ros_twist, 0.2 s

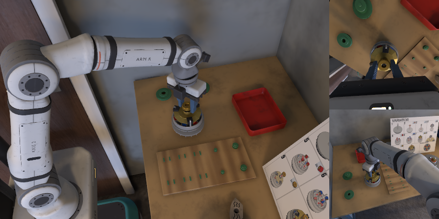R 537 159 114, 0 1 -100, 69 -73 0, 36. Camera 435 -421 829, 3 63 -78, 98 -16 -9

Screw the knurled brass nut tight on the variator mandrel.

twist: {linear: {x: 0.000, y: 0.001, z: -0.002}, angular: {x: -0.02, y: 0.01, z: 2.20}}
gripper: {position: 0.036}
